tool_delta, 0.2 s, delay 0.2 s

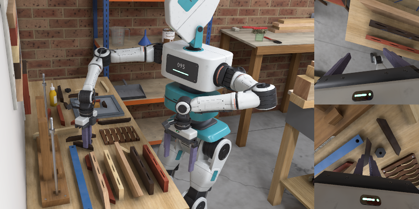R -296 922 1486, 0 100 0, 37 0 93, 18. L 137 819 1222, 0 100 0, -70 0 72, 128. Base. Camera 957, 2 42 91, 100 -6 0

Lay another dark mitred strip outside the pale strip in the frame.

R530545444499500512482 L500500500 B500500500
